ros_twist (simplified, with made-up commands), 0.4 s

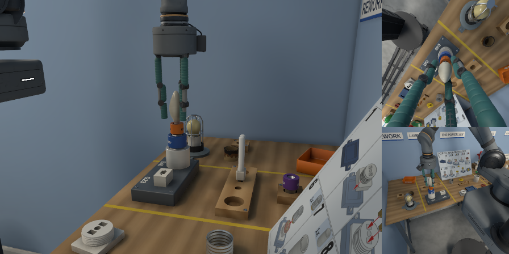R 455 241 168, -1 -1 -100, 17 99 -1, 43. Camera 687 -436 326, -27 93 -26, 96 27 -2

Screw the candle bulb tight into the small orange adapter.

twist: {linear: {x: 0.000, y: 0.000, z: 0.000}, angular: {x: 0.03, y: 0.02, z: 2.06}}
gripper: {position: 0.043}
